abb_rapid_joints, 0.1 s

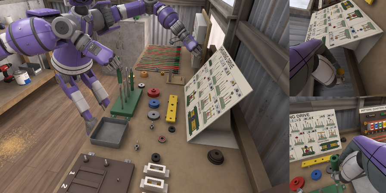R joints 118 72 -76 120 -101 55 -108, 523 -181 242, 8 57 -82, 99 -14 0, 6, tips 15 31 125, 16 59 124, 6 45 62, -10 43 56. L joints 145 57 -135 90 58 -11 -3, 678 332 154, 63 34 -70, -56 82 -11, 7, tips 15 -31 124, 15 -61 125, 7 -45 63, -10 -43 56. Torso joints 403. Base. Camera 970 -607 529, -49 66 -58, 81 59 0
T_ROB_R: MoveAbsJ [118.0,72.1,-76.2,119.8,-100.7,55.4,-107.9], vmax, fine, tool0;
T_ROB_R: g_MoveTo 5.8;
T_ROB_R: Set_thumb [15.0,31.2,124.5];
T_ROB_R: Set_index [15.8,58.8,124.5];
T_ROB_R: Set_middle [6.5,45.1,62.4];
T_ROB_R: Set_ring [-10.1,43.3,55.9];
T_ROB_L: MoveAbsJ [144.7,57.4,-135.1,90.1,57.6,-11.3,-2.9], vmax, fine, tool0;
T_ROB_L: g_MoveTo 6.9;
T_ROB_L: Set_thumb [15.4,-30.9,123.9];
T_ROB_L: Set_index [15.5,-60.7,125.2];
T_ROB_L: Set_middle [6.6,-44.9,63.0];
T_ROB_L: Set_ring [-10.1,-43.2,55.6];
Set_torso [403.5];
Set_base [0.0,0.0,0.0];

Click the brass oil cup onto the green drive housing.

T_ROB_R: MoveAbsJ [117.7,71.5,-76.4,119.0,-100.0,55.8,-108.2], vmax, fine, tool0;
T_ROB_R: g_MoveTo 0.0;
T_ROB_R: Set_thumb [16.2,41.3,121.2];
T_ROB_R: Set_index [17.2,49.6,121.2];
T_ROB_R: Set_middle [6.4,45.1,62.4];
T_ROB_R: Set_ring [-10.1,43.4,55.9];
T_ROB_L: MoveAbsJ [144.6,57.4,-135.1,90.1,57.5,-11.2,-2.9], vmax, fine, tool0;
T_ROB_L: g_MoveTo 0.0;
T_ROB_L: Set_thumb [16.3,-41.8,121.1];
T_ROB_L: Set_index [17.3,-50.2,122.0];
T_ROB_L: Set_middle [6.6,-45.0,63.0];
T_ROB_L: Set_ring [-10.1,-43.3,55.5];
